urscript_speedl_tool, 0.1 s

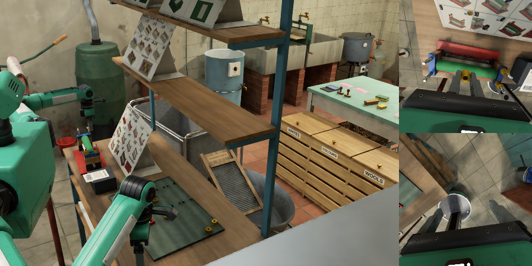R -159 770 811, 0 100 0, 5 0 -100, 110. L -606 897 1905, 0 100 -1, 43 -1 -90, 21. Base. Camera 1957, 0 44 90, 100 0 0

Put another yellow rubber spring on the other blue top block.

speedl(in_tool([0.000, 0.000, 0.000, 0.00, 0.00, 0.00]), a=5) # right
rq_move(0) # right
speedl(in_tool([-0.075, -0.223, -0.003, 0.00, 0.00, 0.00]), a=5) # left
rq_move(254) # left
set_base([0.000, 0.000, 0.00])
